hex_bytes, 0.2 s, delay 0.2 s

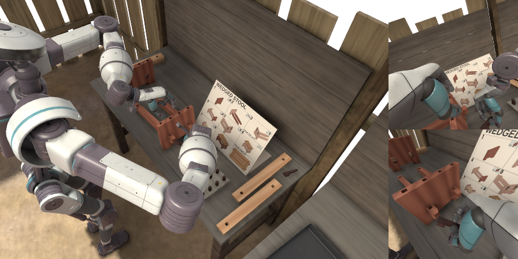R -58 1229 837, -50 86 -10, 41 33 85, 0, tips 24 43 133, 28 70 135, 9 56 79. L -125 1021 902, 41 91 0, -75 33 -58, 24, tips 21 -27 153, 22 -90 155, 9 -54 93. Base. Camera 1323, 0 79 61, 100 0 0

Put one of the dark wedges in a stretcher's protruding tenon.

8C17CB7369808DD76AFFF80080080080080080080080080081B7F884581180A7F0DCA7F78518287F57B08218007F4813800800800
